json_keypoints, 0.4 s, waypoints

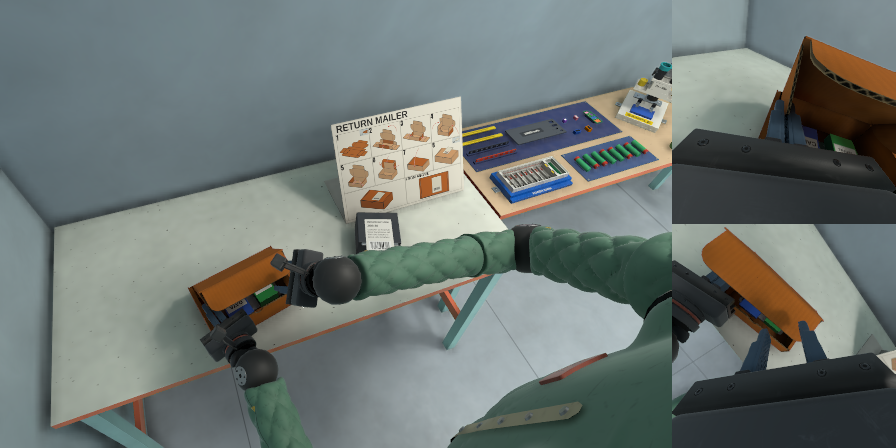R 625 74 206, 68 21 -71, 67 -58 47, 40. L 702 234 99, 98 11 -15, 12 -99 8, 2. Base. Camera 174 268 1007, 50 -37 -78, -55 -83 4
{"right": {"points": [543.7, 48.9, 290.7, 604.6, 91.9, 191.9, 644.9, 57.0, 220.0]}, "left": {"points": [584.5, 220.4, 117.6, 703.7, 222.7, 100.4, 701.0, 244.7, 98.6]}, "base": [0.0, 0.0, 0.000]}

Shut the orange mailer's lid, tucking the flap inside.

{"right": {"points": [592.5, 76.2, 310.5, 632.0, 105.4, 197.0, 681.4, 85.1, 224.9]}, "left": {"points": [584.6, 220.1, 117.2, 703.8, 223.9, 100.1, 701.2, 243.8, 98.5]}, "base": [0.1, 0.1, 0.001]}
